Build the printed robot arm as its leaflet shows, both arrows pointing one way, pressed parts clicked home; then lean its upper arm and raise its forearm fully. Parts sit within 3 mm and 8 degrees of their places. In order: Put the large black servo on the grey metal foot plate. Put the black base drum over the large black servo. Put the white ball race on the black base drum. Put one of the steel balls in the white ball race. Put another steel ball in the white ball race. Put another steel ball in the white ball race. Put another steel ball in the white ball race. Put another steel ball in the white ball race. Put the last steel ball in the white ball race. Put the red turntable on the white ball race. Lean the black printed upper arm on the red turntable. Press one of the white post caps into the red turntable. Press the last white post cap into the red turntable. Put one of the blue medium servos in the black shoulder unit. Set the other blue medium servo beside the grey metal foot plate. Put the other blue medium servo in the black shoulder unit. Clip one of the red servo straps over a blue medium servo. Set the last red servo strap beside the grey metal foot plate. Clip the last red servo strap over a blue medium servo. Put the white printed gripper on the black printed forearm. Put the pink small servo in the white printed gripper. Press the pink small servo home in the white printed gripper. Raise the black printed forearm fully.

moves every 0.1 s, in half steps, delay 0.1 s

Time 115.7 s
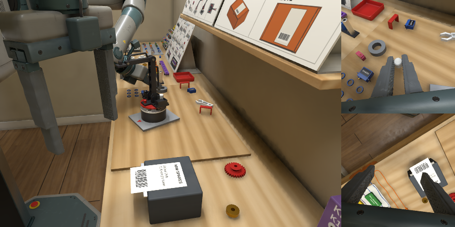C528 R470551327500600500550500587097e428501255 L486592476554562557575497433017e464508511

L440494428501506502500e534444359
L453494443500506503500e519454385
L465490451e510468411
L472490453500504503500e507470423
L478486453501506502500e503466418
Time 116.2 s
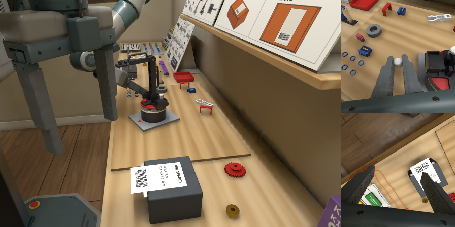C528 R470551327500600500550500587097e428501255 L474591460556563554571498430017e471498483

L485484452502508499500e501468425
L489482451500508500500
L494480450500508500500
L499474450501510502500e491462441
L505470445503512500500e488446431
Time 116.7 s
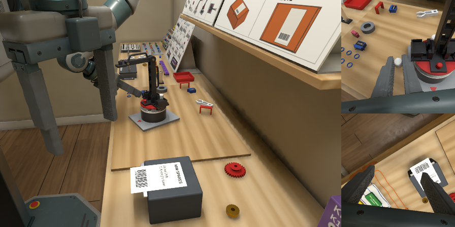C528 R470551327500600500550500587097e428501255 L471587450558563552567498426017e471493468

L510464438503514500500e485442434
L513462430503514500500e485454447
L516460430500514500500
L517468446500512500500
L512478465500508500500
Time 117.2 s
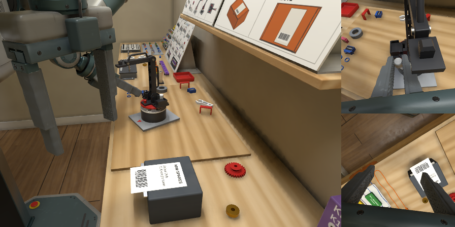C528 R470551327500600500550500587097e428501255 L473580436563562547560500420017e468483456

L507488483
hold
hold
hold
L502500499502502499500
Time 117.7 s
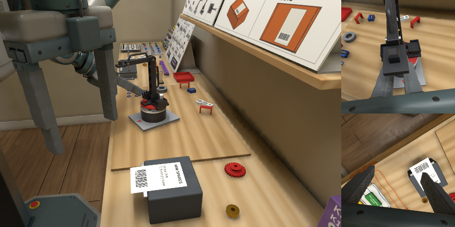C528 R470551327500600500550500587097e429501255 L475578431564562545557500418017e467480454

L506500498
L510504499
L512506505500502500500
L518514511
L522518516
